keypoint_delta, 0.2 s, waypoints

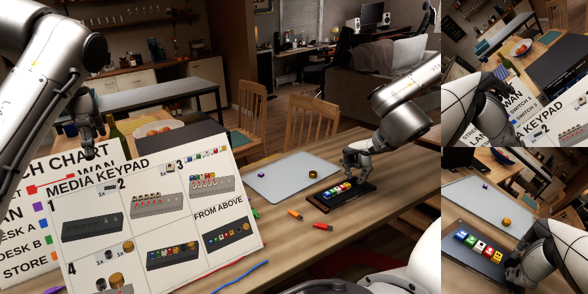R 345 469 655, 0 100 0, -38 0 92, 8, tips 16 34 134, 17 66 136, 8 48 69, -12 47 61. L -277 183 475, 0 100 0, 35 0 -94, 104, tips 9 10 133, 25 -112 135, 7 -113 135, -11 -113 131. Base. Camera 516, -5 43 90, 99 13 0

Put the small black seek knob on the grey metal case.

R500500500502500495498500505t500497500i499504499m500500500r500500500 L500500500
